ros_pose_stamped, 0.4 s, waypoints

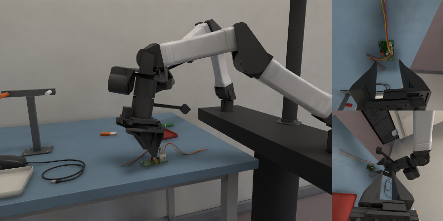R 445 1 215, 27 88 -40, 56 20 80, 25. L 536 131 43, 21 2 -98, -23 97 -3, 60. Camera 642 749 276, -24 -95 -19, -97 25 -3
right_pose: {position: {x: 0.4450, y: 0.0009, z: 0.2147}, orientation: {x: -0.324, y: -0.772, z: -0.544, w: 0.056}}
right_gripper: {position: 0.0250}
left_pose: {position: {x: 0.5362, y: 0.1308, z: 0.0433}, orientation: {x: -0.117, y: 0.988, z: -0.003, w: 0.104}}
left_gripper: {position: 0.0600}

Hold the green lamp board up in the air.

right_pose: {position: {x: 0.4450, y: 0.0009, z: 0.2147}, orientation: {x: -0.323, y: -0.773, z: -0.543, w: 0.056}}
left_pose: {position: {x: 0.5347, y: 0.1321, z: 0.0131}, orientation: {x: -0.116, y: 0.989, z: 0.013, w: 0.092}}
left_gripper: {position: 0.0542}
